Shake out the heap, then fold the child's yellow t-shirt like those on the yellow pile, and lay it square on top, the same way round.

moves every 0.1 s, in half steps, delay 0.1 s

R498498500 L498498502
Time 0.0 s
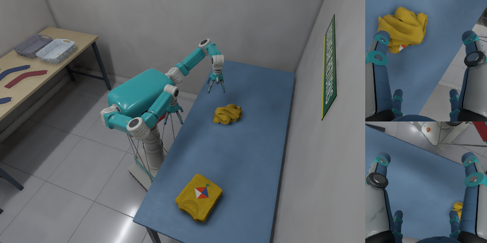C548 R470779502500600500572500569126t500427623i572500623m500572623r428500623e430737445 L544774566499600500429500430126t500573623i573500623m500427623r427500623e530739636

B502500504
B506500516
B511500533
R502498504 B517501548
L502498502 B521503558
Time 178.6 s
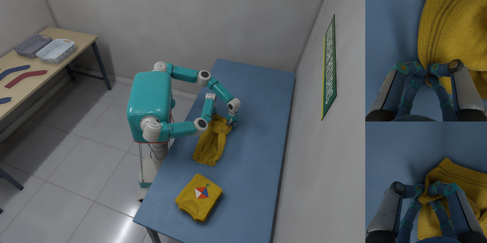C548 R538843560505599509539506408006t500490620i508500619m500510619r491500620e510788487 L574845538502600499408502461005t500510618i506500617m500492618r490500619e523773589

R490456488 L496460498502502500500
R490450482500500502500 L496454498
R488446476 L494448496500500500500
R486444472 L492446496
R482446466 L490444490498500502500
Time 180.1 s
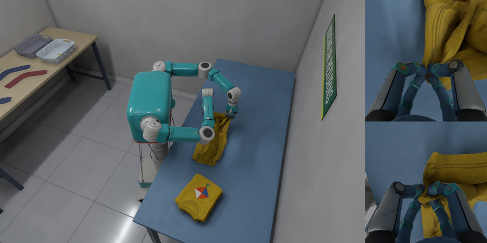C548 R529815538505600507540505408006t500490620i508500619m500510619r491500620e518782467 L570816532501600496408500461005t500510618i506500617m500492618r490500619e525757592

L498498500
hold
hold
hold
hold
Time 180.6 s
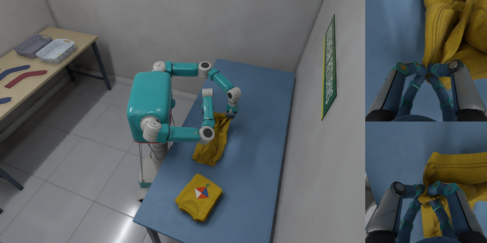C548 R529815538504600507540505408006t500490620i508500619m500510619r491500620e518782467 L570816532501600496408500461005t500510618i506500617m500492618r490500619e525757592

hold
hold
hold
hold
B500500498
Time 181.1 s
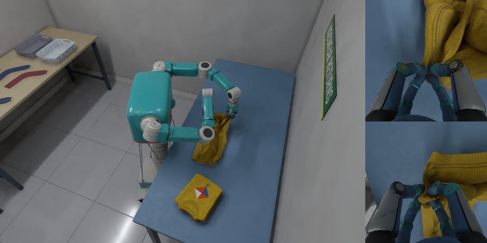C548 R529815538505600507540505408006t500490620i508500619m500510619r491500620e518782467 L570816532501600496408500461005t500510618i506500617m500492618r490500619e525757592

B499500490
B497500476
L496496498 B496500461
R496496498 L496496496 B495499449
B494497441
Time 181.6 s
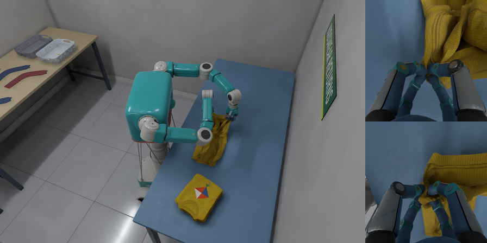C548 R528815534505600507534505406006t500490620i508500619m500510619r491500620e513782462 L569816525501600496406500467005t500510618i506500617m500492618r490500619e527757587

L502498498 B493495432
B493493426
R498498498 B493491422
R500498498500502500500 L500498498 B492488421
B492486424
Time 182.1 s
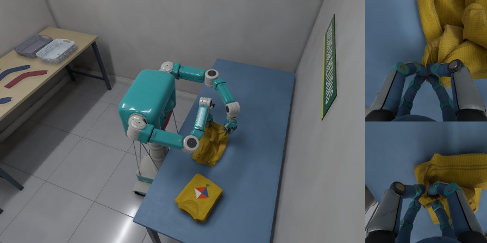C548 R524815514507600506511505401006t500490620i508500619m500510619r491500620e493782449 L562816496500600496401500490005t500510618i506500617m500492618r490500619e536757566

Rt500522483 B493483429
B494480437
B494478449
L500498502m500529475 B495476461
B498475471
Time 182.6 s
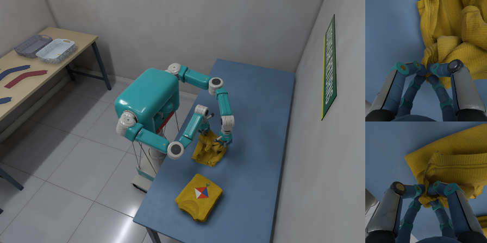C548 R518815498507600504489505401006t500490620i508500619m500510619r491500620e473782441 L550816472499600496401500511005t500510618i506500617m500492618r490500619e540757546

L496496502
L500498500
R500498504
L498496504
R498498500500498500500
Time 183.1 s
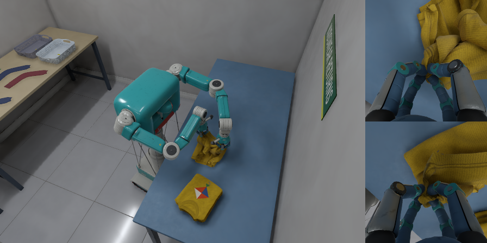C548 R515815495508600504485505401006t500490620i509500619m500510619r491500620e468782440 L547816468499600496401500516005t500510618i506500617m500492618r490500619e540757542

R500498500
hold
hold
hold
hold
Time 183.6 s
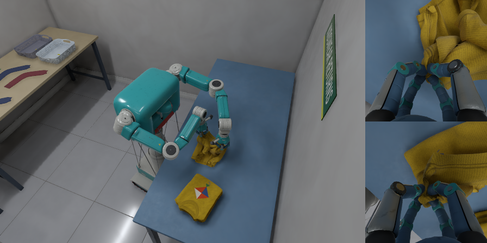C548 R515815495508600504485505401006t500490620i509500619m500510619r491500620e468782440 L546816468499600496401500516005t500510618i506500617m500492618r490500619e540757542

B500500500
hold
hold
R502498506500498500500 L506498506500498500500
L508502508
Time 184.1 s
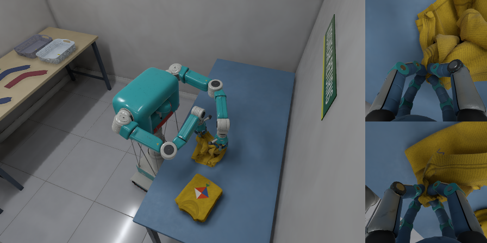C548 R513815495508600504484505401006t500490620i509500619m500510619r491500620e466782440 L544816467499600496402500517005t500510618i506500617m500492618r490500619e539757541

hold
R494494500 L492494498
R498498496500502500500 L496496494
R500498496 L498498496500502500500
hold
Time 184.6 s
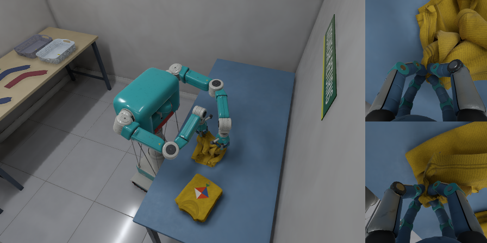C548 R515815495507600504485505401006t500490620i509500619m500510619r491500620e468782440 L546816468499600496401500515005t500510618i506500617m500492618r490500619e540757542

hold
hold
R498498500
hold
hold
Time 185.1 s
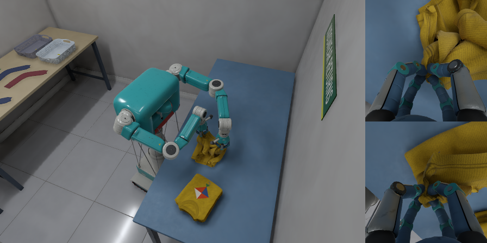C548 R515815495507600504485505401006t500490620i509500619m500510619r491500620e468782440 L546816468499600496401500516005t500510618i506500617m500492618r490500619e540757542

R496498498502498498500 L496498498500498498500
R494498494506494496500 L496500496500494498500
R492498490508492496500 L496502496500494498500
R492500490508490496500 L496504496500492498500
R490500490510488494500 L496506496500490496500
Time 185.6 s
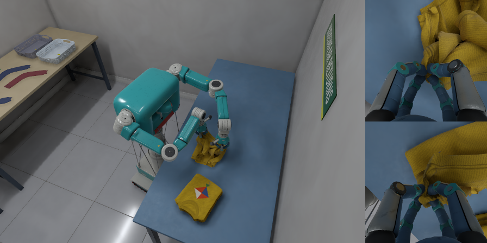C548 R514815494509599507489509401006t500490620i509500619m500510619r491500620e466784437 L546817467500600496401501513005t500510618i506500617m500492618r490500619e539757541

R488502486512486494500 L494506496500488494500
R486504482514482492500 L492506494502486494500
R486504480516480492500 L492508492502484494500
R484506476520478490500 L492510490500482494500
R482510474522476488500 L492512490500480494500
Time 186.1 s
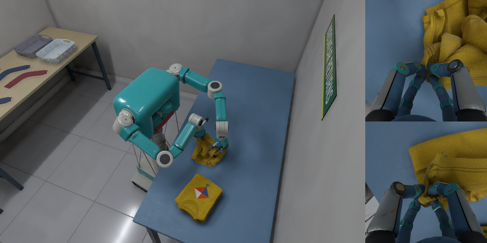C548 R511817489514596523507522403006t500490620i508500619m500510619r491500620e456790427 L545820465506600498400506499005t500510618i506500617m500492618r490500619e537758538

R482512472522476488500 L492512490502478492500
R482512472522476486500 L490512490502478492500
R482514472524480484500 L490512490500480492500
R482518472526486482500 L492512490500480492500
R484518474524490482500 L492512490500482494500
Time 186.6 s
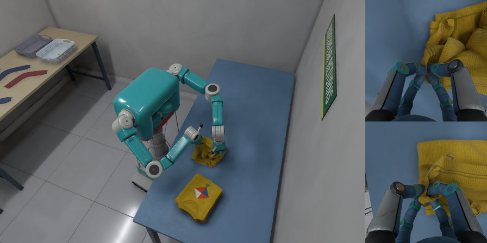C548 R507820483518588544529538412006t500490620i508500619m500510619r491500620e443798419 L543824462512599500402512481005t500510618i506500617m500492618r490500619e533760534

R484518476522492484500 L492510492502484494500
R488518480520492486500 L492508494502484494500
R490516482516492486500 L494506494500486494500
R492514484514494488500 L494506496500490496500
R492512488512496492500 L496504496500492498500
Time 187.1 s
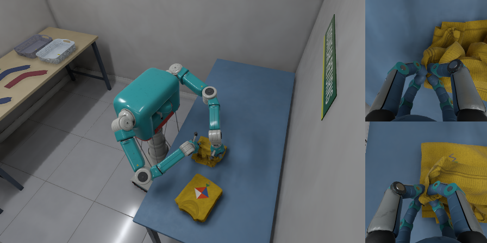C548 R503826476526573563544550425006t500490620i508500619m500510619r491500620e425808416 L541827460518598504408518466005t500510618i506500617m500492618r490500619e528761529

R492508490508496494500 L496504498500492498500
R494506492506498494500 L498502498500494498500m500529474
R496504496504498496500 L498500500500496498500
R498500500
hold
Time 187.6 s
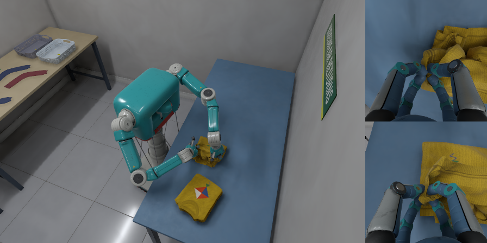C548 R502828474528567569548552429006t500490620i508500619m500510619r491500620e421811416 L541828459519598505410520461005t500510618i506500617m500492618r490500619e526762528

hold
hold
hold
hold
hold
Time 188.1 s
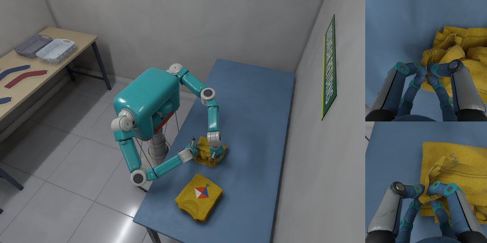C548 R502828474528567569548552430006t500490620i508500619m500510619r491500620e421811416 L541828459519598505410520461005t500510618i506500617m500492618r490500619e526762528

hold
hold
hold
hold
hold
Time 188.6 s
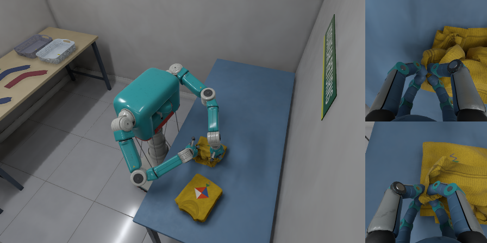C548 R502828474528567569548552430006t500490620i508500619m500510619r491500620e421811416 L541828459519598505410520461005t500510618i506500617m500492618r490500619e526762528

hold
hold
hold
hold
hold
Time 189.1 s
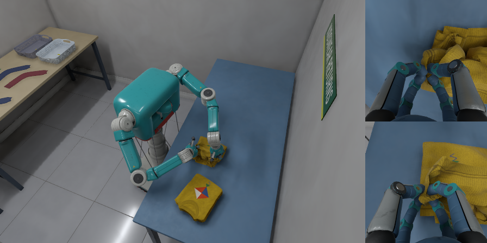C548 R502828474528567569548552430006t500490620i508500619m500510619r491500620e421811416 L541828459519598505410520461005t500510618i506500617m500492618r490500619e526762528

hold
hold
hold
hold
hold
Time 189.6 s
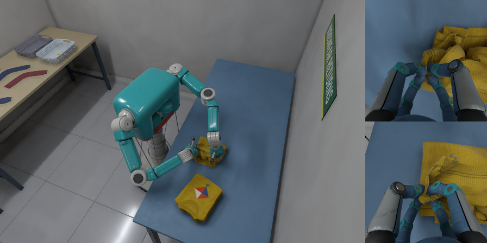C548 R502828474528567569548552430006t500490620i508500619m500510619r491500620e421811416 L541828459519598505410520461005t500510618i506500617m500492618r490500619e526762528

hold
hold
hold
hold
hold
